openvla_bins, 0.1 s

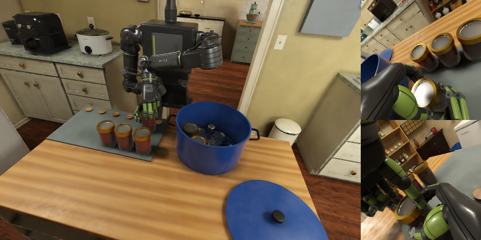R -158 -8 861, 30 80 -51, -94 17 -29, 61, tips 16 9 124, 24 85 125, 6 85 125, -10 43 56, -22 41 51. L -153 -34 832, -4 80 60, -20 -59 78, 64, tips 15 -7 124, 24 -86 125, 6 -85 125, -10 -40 59, -21 -41 54. Base. Camera 596, 5 -80 -60

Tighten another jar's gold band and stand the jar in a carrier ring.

128 128 128 129 118 119 123 128 128 128 128 128 128 128 128 128 128 128 128 128 128 128 128 129 128 126 157 149 131 128 130 128 128 127 128 128 127 128 128 128 128 128 128 128 128 128 128
